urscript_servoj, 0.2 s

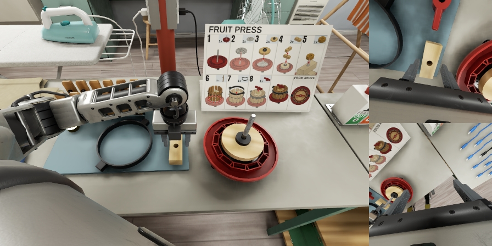R joints 108 35 -104 62 -76 94 -155, 561 -273 301, 0 0 -100, 0 -100 0, 110. L joints 36 43 -54 116 -126 99 83, 362 182 62, 0 -1 -100, 44 -90 0, 53. Torso joints 461. Base. Head 26 52. Camera 108 33 527, 56 27 -78, 43 -90 0
servoj([1.8763, 0.6170, -1.8104, 1.0809, -1.3238, 1.6355, -2.6995]) # right
rq_move(0) # right
servoj([0.6233, 0.7538, -0.9407, 2.0180, -2.1933, 1.7289, 1.4465]) # left
rq_move(132) # left
set_torso([0.461])
set_base([0.000, 0.000, 0.0000])
set_head([0.4486, 0.9011])

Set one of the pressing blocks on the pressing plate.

servoj([0.5998, 0.7592, -0.9543, 1.9993, -2.2180, 1.6922, 1.4322]) # left
set_base([0.000, 0.000, -0.0002])
